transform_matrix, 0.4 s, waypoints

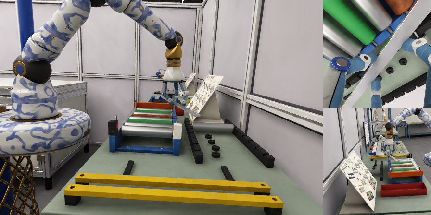R 559 148 152, 6 2 -100, 95 30 6, 55, tips 0 -9 145, 43 23 147, -43 22 147. Base. Camera 535 -666 286, -3 98 -19, 100 4 4
matrix: -0.296 0.953 0.059 0.559 0.955 0.295 0.020 0.148 0.001 0.062 -0.998 0.152; gripper: 0.055; thumb: 0.000 -0.009 0.145; index: 0.043 0.023 0.147; middle: -0.043 0.022 0.147
base: 0.000 0.000 0.000

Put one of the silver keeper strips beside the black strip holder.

matrix: -0.694 0.719 0.047 0.556 0.720 0.693 0.038 0.043 -0.005 0.060 -0.998 0.153; gripper: 0.041; thumb: 0.000 -0.002 0.143; index: 0.040 0.018 0.147; middle: -0.040 0.016 0.146
